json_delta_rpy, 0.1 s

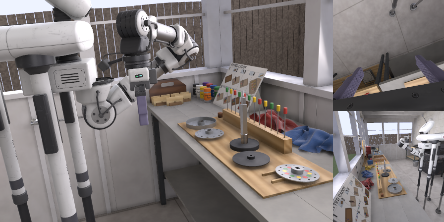R 383 -270 1164, 0 0 -100, 0 100 0, 110. Base. Camera 370 -1051 1376, 9 96 -26, 99 -12 -8

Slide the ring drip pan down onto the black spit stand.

{"base": {"forward": 2.1, "left": 4.2, "turn_left": 0.3}}
